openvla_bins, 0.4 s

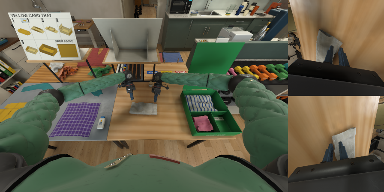R 102 40 871, -11 92 37, 0 37 -93, 18. L -107 21 873, 14 91 39, 1 -40 92, 18. Base. Head 0 52. Camera 763, 0 -61 -79

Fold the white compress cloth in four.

131 112 120 156 128 128 43 128 115 121 156 128 128 41 128 128 128 128 128
